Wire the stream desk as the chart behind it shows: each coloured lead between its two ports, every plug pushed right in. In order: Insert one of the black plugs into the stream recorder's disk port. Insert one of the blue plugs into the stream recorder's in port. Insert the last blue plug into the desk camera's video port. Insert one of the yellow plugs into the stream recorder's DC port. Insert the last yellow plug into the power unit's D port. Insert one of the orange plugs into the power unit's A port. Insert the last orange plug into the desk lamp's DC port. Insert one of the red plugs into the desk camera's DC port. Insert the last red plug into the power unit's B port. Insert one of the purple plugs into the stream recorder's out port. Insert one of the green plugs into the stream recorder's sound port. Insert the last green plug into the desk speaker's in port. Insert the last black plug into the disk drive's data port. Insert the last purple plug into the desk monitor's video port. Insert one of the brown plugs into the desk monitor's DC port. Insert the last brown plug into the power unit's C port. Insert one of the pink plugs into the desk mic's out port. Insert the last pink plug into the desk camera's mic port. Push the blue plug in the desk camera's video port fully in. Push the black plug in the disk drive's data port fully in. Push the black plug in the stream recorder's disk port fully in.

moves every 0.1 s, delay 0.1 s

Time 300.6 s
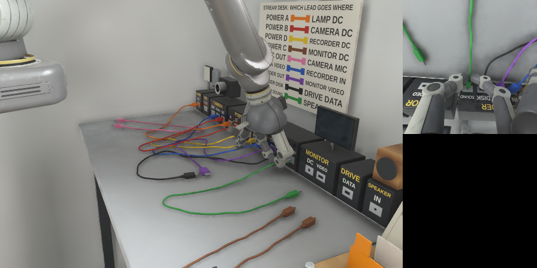C520 R547591455531594514457500590002t500486675i530621660m500511677r470622660e475445420

R502498501i500492506m500488495r500492507
R503498502i500492506r500491507
R505499503t500511496i500492506m500485493r500493505
R506500503t500512495i500492505m500483492
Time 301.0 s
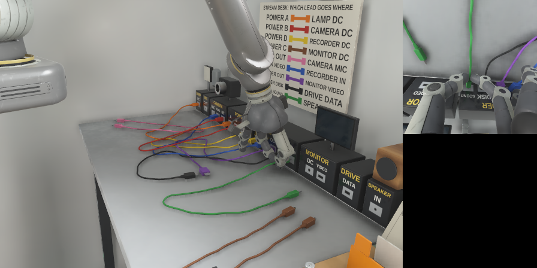C520 R548590455530594514457500590001t500486675i530612667m500511677r470611668e475445419

R507499504t500514494i500492505m500480490r500497502
R508498504t500516493i500492505m500477488r500497502
R509499505t500517492i500492505m500475487
R510499505t500518492m500474486
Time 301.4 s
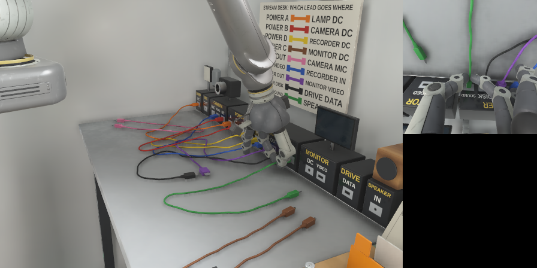C520 R549590456530594514457500590001t500487675i530603673m500510677r470608671e476446419

R508499505i500497502
Ri500499500
hold
hold
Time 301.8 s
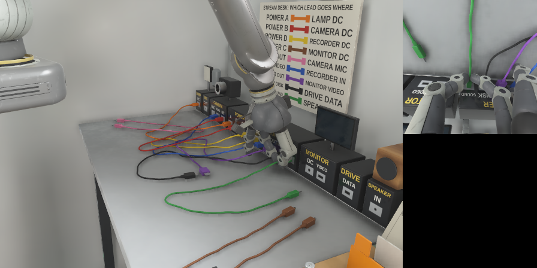C520 R549590456530594514457500590000t500487675i530599675m500511677r470607671e476447419

R504500503i500498501
R500500501t500517492m500474487
Rt500512495i500505497m500482491r500504497
Rt500501499i500516491m500496498r500512491
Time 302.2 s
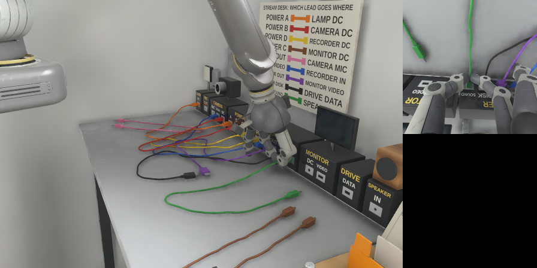C520 R549590456531594514457500590000t500487675i530598675m500510677r470607671e476446419

Rt500494501i500520487m500507501
R501500502t500492501i500516489m500508501r500511492
Rt500492501i500508494m500509501r500509492
Ri500507494m500506501
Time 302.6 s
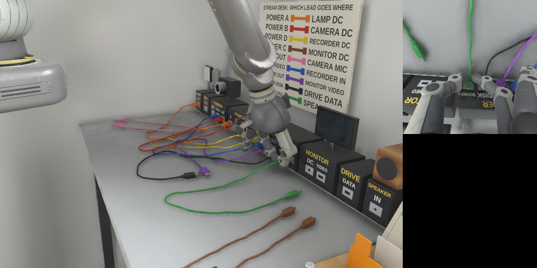C520 R549590456531594514457500590012t500480676i530615665m500515677r470621660e476446419

Rt500498500i500506495m500506501r500504496
R500499501t500501500i500507494
R499498500m500504501
R496495499
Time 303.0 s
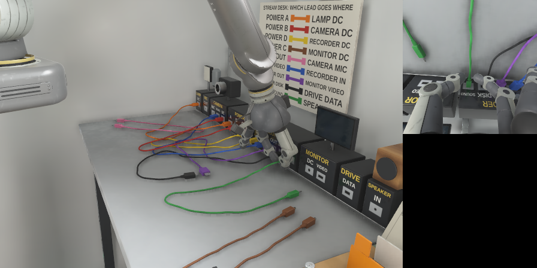C520 R549590456531594515457500590017t500479676i530623659m500519678r470620661e476446419

R491491496
R486487492m500499500
R483487485499497502500m500498500r500505496
R484488478498494505500t500498500m500499500
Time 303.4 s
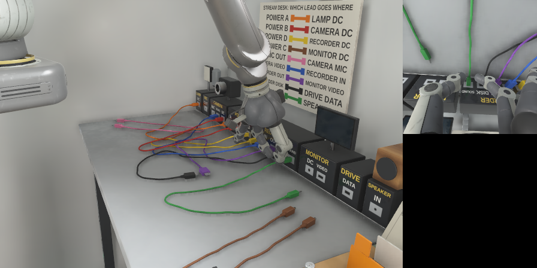C520 R544586453531594514456501590018t500480676i530625657m500521678r470621661e472441418

R498492471496491508500
R512496467494488511500m500501500r500501499
R519498464493486514500
R522499462491484515500
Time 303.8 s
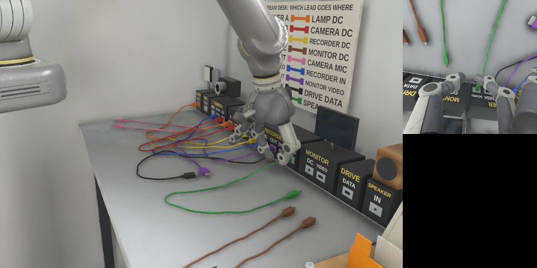C520 R546582438513599510440500580019t500478676i530625657m500520678r470625657e471447400

R518501468492486512500
R512505480494491507500
R506505490496496503500
R502503496
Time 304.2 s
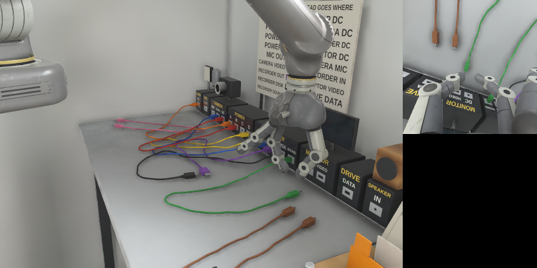C520 R551584428500600502429498570020t500478676i530625657m500521678r470625657e476455400

hold
hold
hold
R499505499500501501500
R498511497500502501500e503508496
